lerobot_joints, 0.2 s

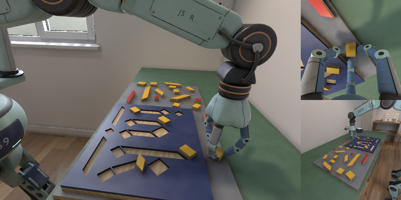R joints -5 64 40 -1 68 67, 674 59 42, 0 0 -100, 46 -89 0, 35, tips 0 -26 147, 22 13 146, -22 13 146. Torso joints 277. Base. Camera 559 -284 324, -16 89 -43, 98 19 2
{"j1.pos": -4.9, "j2.pos": 63.5, "j3.pos": 40.4, "j4.pos": -0.6, "j5.pos": 68.3, "j6.pos": 67.5, "grip.pos": 25, "thumb_x.pos": 0.0, "thumb_y.pos": -25.8, "thumb_z.pos": 146.9, "index_x.pos": 22.0, "index_y.pos": 12.7, "index_z.pos": 146.5, "middle_x.pos": -22.4, "middle_y.pos": 12.7, "middle_z.pos": 146.3, "t1.pos": 276.7, "forward.pos": 0.0, "left.pos": 0.0, "turn_left.pos": 0.0}

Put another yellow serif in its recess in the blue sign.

{"j1.pos": -4.9, "j2.pos": 64.2, "j3.pos": 40.4, "j4.pos": -0.6, "j5.pos": 67.7, "j6.pos": 67.5, "grip.pos": 25, "thumb_x.pos": 0.0, "thumb_y.pos": -26.7, "thumb_z.pos": 147.0, "index_x.pos": 21.5, "index_y.pos": 12.4, "index_z.pos": 146.5, "middle_x.pos": -21.9, "middle_y.pos": 12.3, "middle_z.pos": 146.2, "t1.pos": 276.7, "forward.pos": 0.0, "left.pos": 0.0, "turn_left.pos": 0.0}
